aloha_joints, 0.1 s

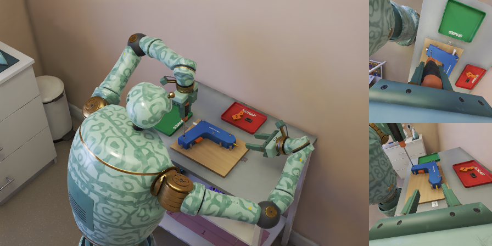R joints 83 46 -52 81 -80 105 -104, 566 -165 123, -24 88 -41, 96 27 -1, 56. L joints 136 24 -82 113 -100 120 -19, 406 57 205, 0 0 -100, 95 32 0, 31. Torso joints 149. Base. Camera -444 -1041 1514, 43 56 -70, 79 -61 0
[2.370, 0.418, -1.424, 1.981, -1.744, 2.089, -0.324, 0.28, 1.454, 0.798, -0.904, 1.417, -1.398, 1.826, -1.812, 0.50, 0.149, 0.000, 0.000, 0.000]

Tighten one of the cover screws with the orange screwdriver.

[2.350, 0.421, -1.405, 1.976, -1.772, 2.118, 0.183, 0.00, 1.454, 0.797, -0.904, 1.416, -1.398, 1.827, -1.812, 0.50, 0.149, 0.000, 0.000, 0.000]
